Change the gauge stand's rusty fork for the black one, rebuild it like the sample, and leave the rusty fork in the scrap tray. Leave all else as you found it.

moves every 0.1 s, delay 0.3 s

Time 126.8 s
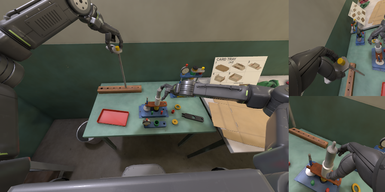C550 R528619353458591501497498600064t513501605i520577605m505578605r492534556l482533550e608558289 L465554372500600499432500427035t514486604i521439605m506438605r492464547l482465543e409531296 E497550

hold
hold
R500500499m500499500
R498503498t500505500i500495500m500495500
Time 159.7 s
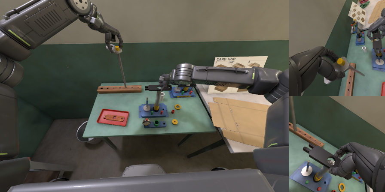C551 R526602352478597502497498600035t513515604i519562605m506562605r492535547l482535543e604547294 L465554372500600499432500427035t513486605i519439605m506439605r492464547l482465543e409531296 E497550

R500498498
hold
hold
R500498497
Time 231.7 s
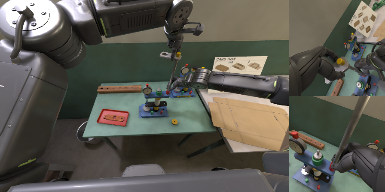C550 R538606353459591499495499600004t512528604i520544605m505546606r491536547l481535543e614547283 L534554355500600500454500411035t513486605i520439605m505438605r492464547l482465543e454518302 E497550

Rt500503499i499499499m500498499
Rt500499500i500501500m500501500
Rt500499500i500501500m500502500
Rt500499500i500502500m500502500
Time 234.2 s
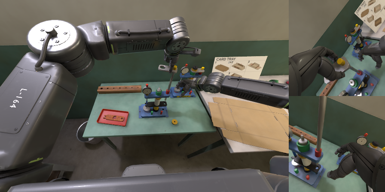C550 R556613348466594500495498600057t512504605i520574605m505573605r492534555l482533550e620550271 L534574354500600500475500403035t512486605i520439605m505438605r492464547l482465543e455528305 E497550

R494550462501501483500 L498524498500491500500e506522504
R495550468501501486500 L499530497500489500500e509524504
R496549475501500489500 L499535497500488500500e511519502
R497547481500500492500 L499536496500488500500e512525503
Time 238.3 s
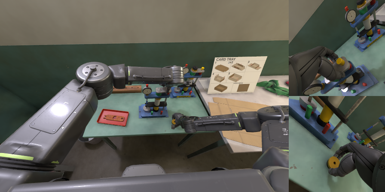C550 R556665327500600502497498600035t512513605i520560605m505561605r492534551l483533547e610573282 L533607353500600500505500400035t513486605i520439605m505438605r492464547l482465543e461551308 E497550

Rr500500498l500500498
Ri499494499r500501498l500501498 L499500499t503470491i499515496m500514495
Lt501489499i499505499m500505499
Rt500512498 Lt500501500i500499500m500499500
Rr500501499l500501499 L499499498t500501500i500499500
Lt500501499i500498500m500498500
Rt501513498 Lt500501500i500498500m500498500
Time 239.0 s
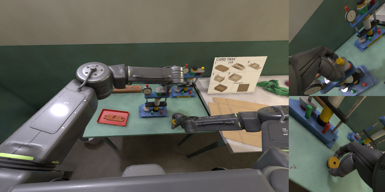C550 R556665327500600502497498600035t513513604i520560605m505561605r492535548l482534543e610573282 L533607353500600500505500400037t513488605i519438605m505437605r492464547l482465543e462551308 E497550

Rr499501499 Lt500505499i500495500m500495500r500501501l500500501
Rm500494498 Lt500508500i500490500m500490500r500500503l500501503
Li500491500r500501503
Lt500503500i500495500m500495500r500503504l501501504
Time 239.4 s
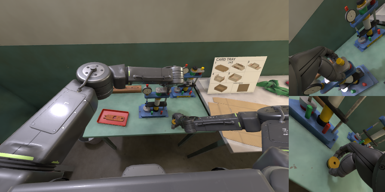C550 R556665327500600502497498600035t512513604i520560605m505561605r492536547l482535543e610573282 L533607353500600500505500400042t513489604i520435605m505435605r492464547l482465543e462551308 E497550

L499498499i500499500m500499500r500502504
L499494499t500499500r500501504l500501503
L499488499
L499478499
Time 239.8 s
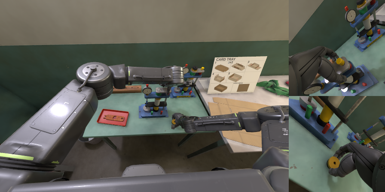C550 R556665327500600502497498600035t512513604i520560605m505561605r491536547l482535543e610573282 L533607353500600500505500400057t513496604i520426605m505426606r492466551l482467547e462551308 E497550

L498467499r500500501
R499495499 L496453498500501499500l501500501e495472499
R499490499 L490445497500503500500e488459497
R498479500 L475448495500507500500e471451496
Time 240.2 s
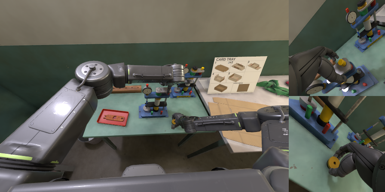C550 R556665327500600502497498600035t512513604i520560605m505561605r491536547l482535543e610573282 L533601353500600500505500400056t512495604i520426605m505426606r492467555l482467549e461549308 E497550

R497469500 L458458492500513500500e453447493
R496456501 L442475490500517500500e436454490
R495447502500500499500 L433487489499519500500e427468487
R495439502 L430496488499520500500e423486485
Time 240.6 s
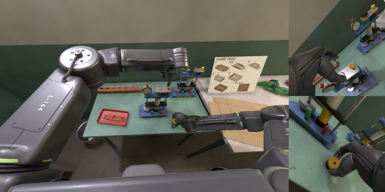C550 R555660327500600502497498600035t512513604i520560605m505561605r491536547l482535543e612570281 L527584352500600500498500400056t512495604i520426605m505426606r492467555l483467550e452533307 E497550

R494436502 L430499488499521500500e420504483
R495435502 L431500488499521500500
R495435502 L431501488499521500500
R495434502 L431501488499521500500
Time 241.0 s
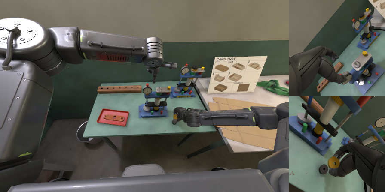C550 R554643328500600502497498600035t512513604i520560605m505561605r491536547l482535543e616560278 L508581349500600500478500402056t512495604i520426605m505426606r492467555l483467550e427525303 E497550

R494434502 L433500488500520500500
R492434504e501474498 L441500489500518500500e449515465
R490436506e497473503 L451500491500515500500e461511469
R484439512e490472514 L465500494500511501500
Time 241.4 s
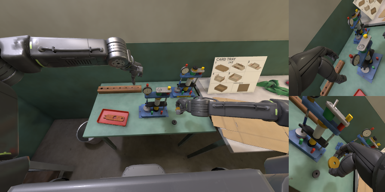C550 R553621329500600502497498600035t512513604i520560605m505561605r491536547l482535543e619553274 L485581346500600500454500411056t512495604i520426605m505426606r492467555l483467550e402531292 E497550

R476445517e483474524 L477500496499507501500
R466457525e473475536 L488500498
R458471532e463472543 L494500499
R453485536e454473546 L498500499500500500500
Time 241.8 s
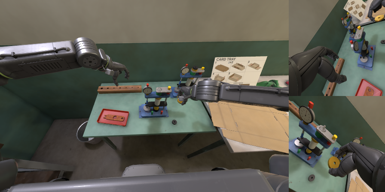C550 R549600332501600502497498600035t512513604i520560605m505561605r491536547l482535543e618543278 L470581344500600500440501420056t512495604i520426605m505426606r492467555l483467550e391534284 E497550

R452494536e453480543
R457502531e458490536
R465507525
R476514516
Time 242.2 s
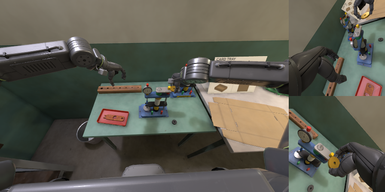C550 R535590343501600501497499600035t512513604i520560605m505561605r491536547l482535543e604534292 L467581343500600500439500421056t512495604i520426605m505426606r492467555l483467550e391534283 E497550

R486519510
R494519504
R499515501
R501509499
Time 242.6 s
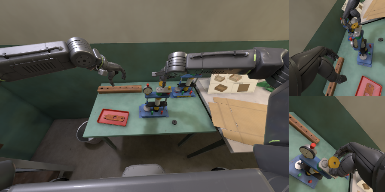C550 R524593352501600501497499600035t512513604i520560605m505561605r491536547l482535543e594535300 L467581343500600500439500421056t512495604i520426605m505426606r492467555l483467550e391534282 E497550

R501504499
hold
R500500499
hold
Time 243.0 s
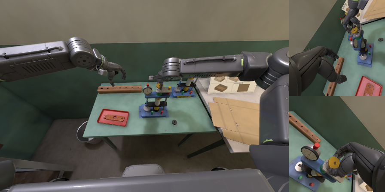C550 R523598353501600502497499600035t512513604i520560605m505561605r491536547l482535543e593537301 L467581343500600500439500421056t512495604i520426605m505426606r492467555l483467550e391534282 E497550

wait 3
R501499499 L501500499
hold
hold
R502500499
R502501499
R502503499
R501504499
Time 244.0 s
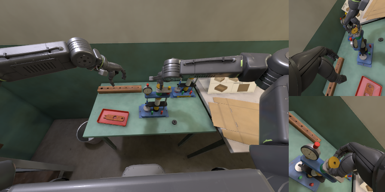C550 R523598353501600502497498600035t512513604i520560605m505561605r491536547l482535543e593537301 L468581343500600500439500421056t512495604i520426605m505426606r492467555l483467550e391534283 E497550

R500506499
R500506499
R501508499
R501509499
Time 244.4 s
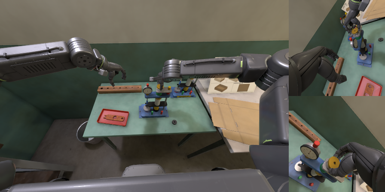C550 R524600353501600502497498600035t513513604i520560605m505561605r491536547l482535543e593538301 L468581343500600500439500421056t512495604i520426605m505426606r492467555l483467550e391534283 E497550

R501509499
R501507499
R501504499
R501502499
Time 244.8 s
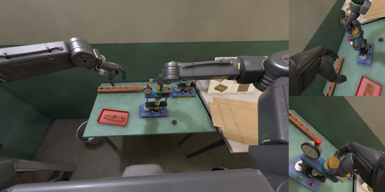C550 R524603353501600502497498600035t513513604i520560605m505561605r491536547l482535543e593540302 L468581343500600500439500421056t512495604i520426605m505426606r492467555l483467550e391534283 E497550

hold
hold
Rt501510499i499495499m500495499
Rt500503500i500498500m500498500
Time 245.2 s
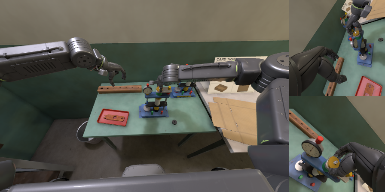C550 R524604353501600502497498600035t513513604i520560605m505561605r491536547l482535543e593541302 L468581343500600500439500421056t512495604i520426605m505426606r492467555l483467550e391534283 E497550

Rt500499500i500501500m500501500
Rt500499500i500501500
Rt500499500i500502500m500502500
R500500499t500498500i500503500m500503500
Rt499495500i500507500m500507500r500499501l500500501e498498501
Rt499492500i500511500m500510500
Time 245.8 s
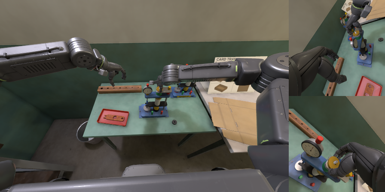C550 R524604353501600502497498600038t514511605i520562605m505562605r491536547l482535543e593541302 L468581343500600500439500421056t512495604i520426605m505426606r492467555l483467550e391534283 E497550

Rt499495500r500498505l500499503
Rt500498500m500505500r500499503l501497504
R500499498r500499506l501499505
R501495498
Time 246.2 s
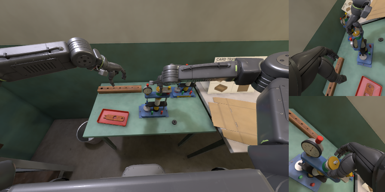C550 R524605353501600502497498600055t513505605i520572606m505572605r491535549l481535544e593540302 L468581343500600500439500421056t512495604i520426605m505426606r492467555l483467550e391534283 E497550

R501490498
R502479497r500500502l500500501
R505471495
R514467487
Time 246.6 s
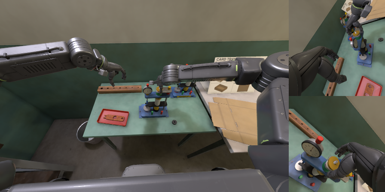C550 R524603353501600502497498600056t513504605i520574605m505573605r491534555l482533549e593540302 L468581343500600500439500421056t512495604i520426605m505426606r492467555l483467550e391534283 E497550

R525470478499500500500l500500501e526486477
R538483469e536493468
R546498464
R550512460
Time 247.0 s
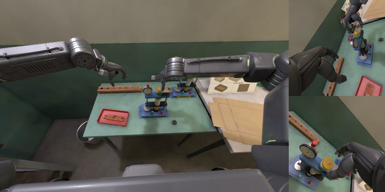C550 R529592348500600502497498600057t513504605i520574605m505573605r491534556l482533550e598536297 L468581343500600500439500421056t512495604i520426605m505426606r492467555l483467550e391534283 E497550

R549520461
R544529465
R536535471
R527541477
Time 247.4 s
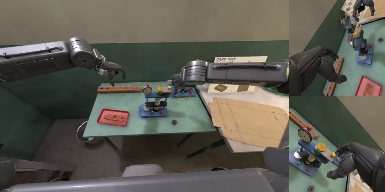C550 R543595337500600502497498600057t513504605i520574605m505573605r491534556l482533550e613539283 L467581343500600500439500421056t512495604i520426605m505426606r492467555l483467550e391534283 E497550

R519543484499500500500
R512546489e504515494
R508547493e500513502
R504547496e495511510
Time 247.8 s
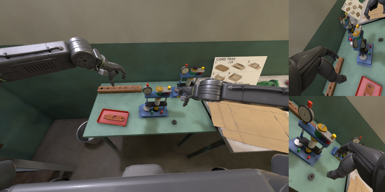C550 R554610329500600501497499600057t513504605i520574605m505573605r491534556l482533550e621547272 L467581343500600500439500421056t512495604i520426605m505426606r492467555l483467550e391534283 E497550

R501548497e493515513 Le501501501
R500548498
R500548498
R500547499e491525512
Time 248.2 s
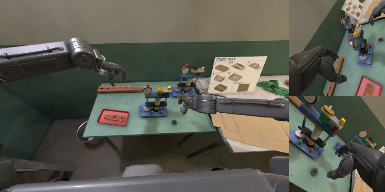C550 R556624328500600500497500600057t513504605i520574605m505573605r491534556l482533550e620551273 L467581343500600500439500421056t512495604i520426605m505426606r492467555l483467550e391534283 E497550

R500547499
R500547499
R500547499500500500500
R500544499
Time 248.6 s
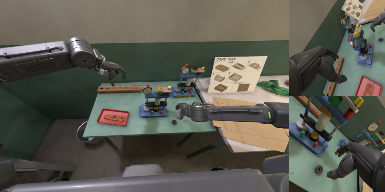C550 R556641328500600500497500600057t513505605i520574605m505573605r491534556l482533550e617559277 L468581343500600500439500421056t512495604i520426605m505426606r492467555l483467550e391534283 E497550

R500539499
R500529499
R500519498
R500510499
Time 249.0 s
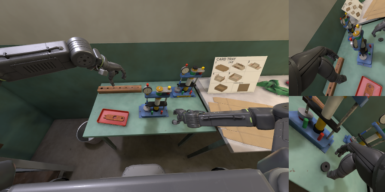C550 R556656328500600500497500600057t513505605i520574605m505573605r491534556l482533550e613567281 L468581343500600500439500421056t512495604i520426605m505426606r492467555l483467550e391534283 E497550

R500504499
hold
R500500499
hold
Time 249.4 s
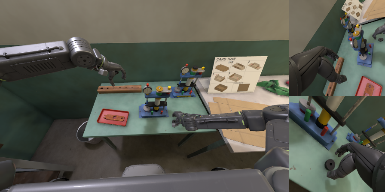C550 R556662327500600500497500600057t513505605i520574605m505573605r491534556l482533550e612570282 L468581343500600500439500421056t512495604i520426605m505426606r492467555l483467550e391534283 E497550

hold
R500502499t500505500i500495500m500495500e497499504
R500505499
R500510500i500495500m500495500
R500514500t500504500i500495500m500495500
R499514500t500504500i500495500m500495500
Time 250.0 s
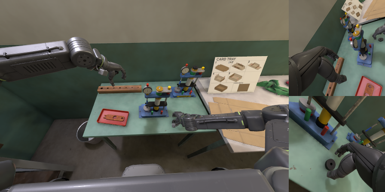C550 R556662327500600500497500600052t513507605i520571605m505571605r491534556l482533550e611571282 L467581343500600500439500421056t512495604i520426605m505426606r492467555l483467550e391534283 E497550

R500511499t500504500i500495500m500495500
Rt500504500i500495500m500495500
Rt500504500i500494500m500495500
Rt500504500i500495500m500495500
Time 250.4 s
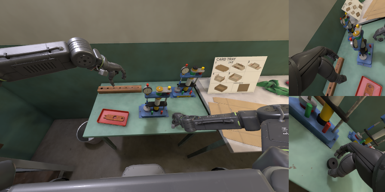C550 R556667328500600500497500600041t513512605i520565605m505565605r491534556l482533550e610573283 L468581343500600500439500421056t512495604i520426605m505426606r492467555l483467550e391534283 E497550

Rt500505500i500494500m500495500
Rt499500500i500499500m500495500
Rt500505499i499497499m500498499r500500499
Rt501514497i499494498m500496498r500500498l501500498
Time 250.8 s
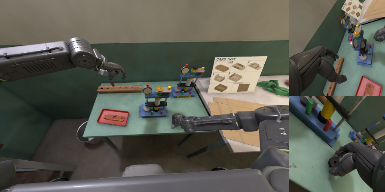C550 R556668328500600500497500600031t513515605i520559606m505559605r491534556l482533550e610574283 L468581343500600500439500421056t512495604i520426605m505426606r492467555l483467550e391534283 E497550

Rt502521495i499491498m500493497r500500497
R499495500t502521495i499491498m500492497l501500498
R499489500500499500500i499489497m500490497r500500498l500500498
R498478500500498500500r500500498
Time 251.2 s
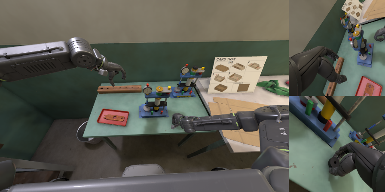C550 R556668328500600500497500600029t513516604i520558605m505558605r491534554l482533549e610574283 L468581343500600500439500421056t512495604i520426605m505426606r492467555l483467550e391534283 E497550

R498468501500497500500r500500498l500500498
R497455501500496500500i498489497r500500498e512474494
R496445502500494500500e513469492
R496438502500494500500r500500498l500501498e515465489
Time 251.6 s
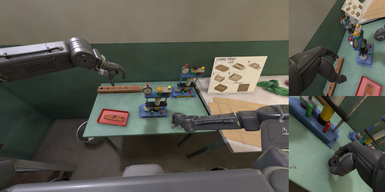C550 R556662328500600500495500600028t513517604i521557605m506557605r491533551l482533547e612571282 L468581343500600500439500421056t512495604i520426605m505426606r492467555l483467550e391534283 E497550

R496435502500493500500e514467486
R496433502500494500500e514468484
R495432502500493500500r500501499l500501498e512471484
R495432502500494500500e510473484 Le501500501
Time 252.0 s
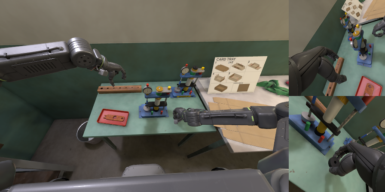C550 R555645329500600500489500599028t513517604i521557605m506557605r492533550l482534545e617560278 L467581343500600500439500421056t512495604i520426605m505426606r492467555l483467550e391534283 E497550

R495433502500493500500e507477485
R494433502500492500500r500501499e507477486
R493434503500490500500
R491436505500487500500
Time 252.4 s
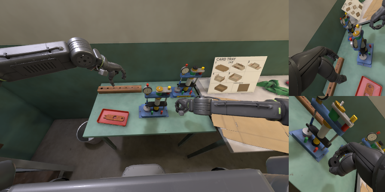C550 R553622330500600500482500598028t513517604i521557605m506557605r492534548l482535543e621550272 L467581343500600500439500421056t512495604i520426605m505426606r492467555l483467550e391534283 E497550

R488442508499483500500
R486454510499480500500
R484468511500477500500
R484482511500476500500
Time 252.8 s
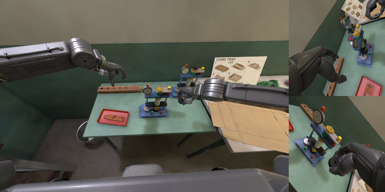C550 R551601331500600501470500595028t513517604i521557605m506557605r492535548l482535543e622544269 L467581343500600500439500421056t512495604i520426605m505426606r492467555l483467550e391534283 E497550

R484491510500476500500
R484496510500477500500e490493516
R484499510500477501500e489494517
R484499511501476501500e488495518
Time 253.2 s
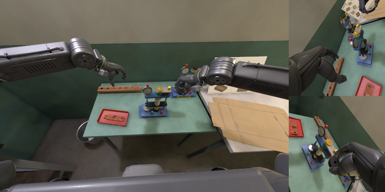C550 R546590335501600500446500584028t513517604i521557605m506557605r492535548l482535543e619540273 L468581343500600500439500421056t512495604i520426605m505426606r492467555l483467550e391534283 E497550

R484499511501476501500
R484499511501476500500t503521494r500501499
R484500510500477500500
R484500510500476500500
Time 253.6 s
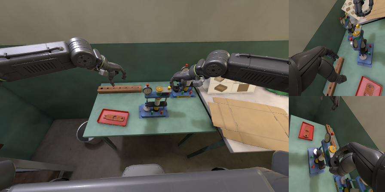C550 R540589339500600500425500566028t513517604i521557605m506557605r492535548l482535543e616538279 L468581343500600500439500421056t512495604i520426605m505426606r492467555l483467550e391534283 E497550

R484500510500476500500
R484499510501476500500
R484499511501477500500
R484499510501477500500
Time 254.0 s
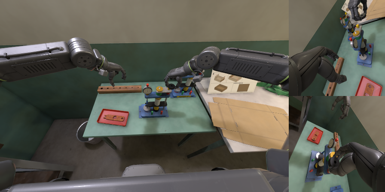C550 R535589343500600500409500542027t514517604i521557605m506557605r492536547l482535542e610539286 L468581343500600500439500421056t512495604i520426605m505426606r492467555l483467550e391534283 E497550

R484499510500477500500t501520495m499490496
R484499510500476500500e473504524
R485500510500477500500
R486501509501479500500
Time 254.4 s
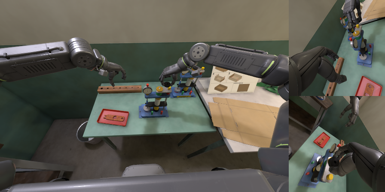C550 R529589348500600500401500512027t514517604i521557605m505557605r492536547l482535542e604542294 L468581343500600500439500421056t512495604i520426605m505426606r492467555l483467550e391534283 E497550

R488504507501483500500
R492511505501487500500
R495518503500492500500
R498519501500496500500
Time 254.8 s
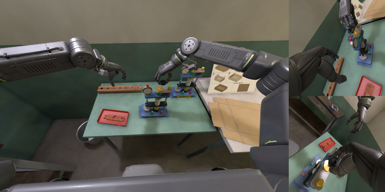C550 R525590351500600500401500489027t514517604i520557605m505557605r492536547l482535542e595543301 L468581343500600500439500421056t512495604i520426605m505426606r492467555l483467550e391534283 E497550

R500516499
R500509499
R500504499
R500501499
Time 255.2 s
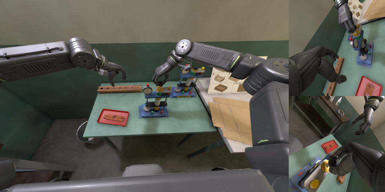C550 R523595352500600500402500480027t514517604i520557605m505557605r492536547l482535542e592547303 L468581343500600500439500421056t512495604i520426605m505426606r492467555l483467550e391534283 E497550

hold
hold
hold
Rt500520495m500491497
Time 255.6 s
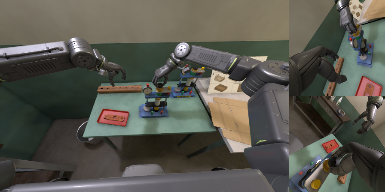C550 R523597352500600500402500480027t514517604i520557605m505557605r492536547l482535542e592547303 L468581343500600500439500421056t512495604i520426605m505426606r492467555l483467550e391534283 E497550

R500500499500500501500
R501501499
R501503499
R501504499500500501500
R500504499
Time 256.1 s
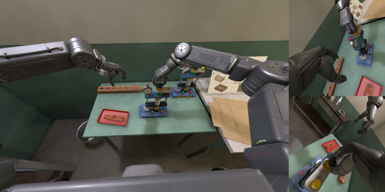C550 R523597353499600500402499480027t513517604i520557605m505557605r492536547l482535542e592548303 L468581343500600500439500421056t512495604i520426605m505426606r492467555l483467550e391534283 E497550

R500504499
R500504499
R500504498
R500504499
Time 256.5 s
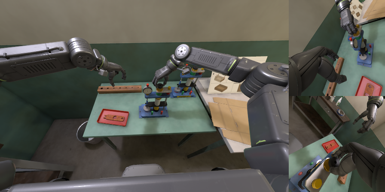C550 R523599353499600500402499480027t513517604i520557605m505557605r492536547l482535542e593549303 L468581343500600500439500421056t512495604i520426605m505426606r492467555l483467550e391534283 E497550

hold
hold
hold
R500500499500509500500e504494497
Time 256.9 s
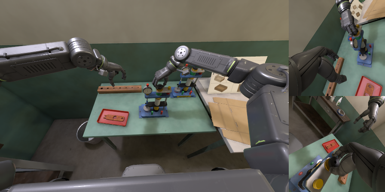C550 R523600353499600500402499480027t513517604i521557605m505557605r492536547l482535542e592549303 L468581343500600500439500421056t512495604i520426605m505426606r492467555l483467550e391534283 E497550

R500500499500519500500
R501500500500534500500
R501500500500545500500
R501500500500553500500e516473485
R501500500500555500500
